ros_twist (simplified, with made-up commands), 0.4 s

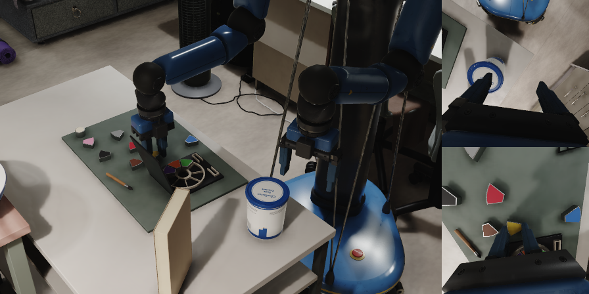R 448 -328 32, -1 0 -100, -90 43 1, 29. L 488 95 168, 0 0 -100, 0 100 0, 94. Base. Camera 1441 424 1004, -69 -39 -61, -50 87 1

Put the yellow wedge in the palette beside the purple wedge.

right_twist: {linear: {x: 0.070, y: 0.118, z: 0.094}, angular: {x: -0.04, y: -0.08, z: 0.04}}
right_gripper: {position: 0.024}
left_twist: {linear: {x: 0.000, y: 0.000, z: 0.000}, angular: {x: 0.00, y: 0.00, z: 0.00}}
left_gripper: {position: 0.094}
cmd_vel: {linear: {x: 0.000, y: 0.000}, angular: {z: 0.000}}
